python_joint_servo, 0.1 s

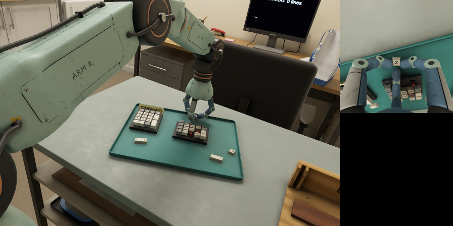R joints 94 66 51 12 65 107, -88 -680 15, 0 0 -100, -89 45 0, 16, tips 0 -17 133, 14 9 133, -12 7 131. Torso joints 191. Base. Camera -318 62 468, 35 -79 -50, -88 -46 12
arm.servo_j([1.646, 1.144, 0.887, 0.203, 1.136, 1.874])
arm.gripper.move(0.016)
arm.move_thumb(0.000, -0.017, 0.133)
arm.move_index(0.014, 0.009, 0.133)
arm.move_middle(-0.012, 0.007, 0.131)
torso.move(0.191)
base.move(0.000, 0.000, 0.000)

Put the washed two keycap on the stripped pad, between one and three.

arm.servo_j([1.656, 1.106, 0.938, 0.203, 1.125, 1.731])
arm.gripper.move(0.001)
arm.move_thumb(0.000, -0.014, 0.131)
arm.move_index(0.011, 0.006, 0.131)
arm.move_middle(-0.011, 0.006, 0.131)
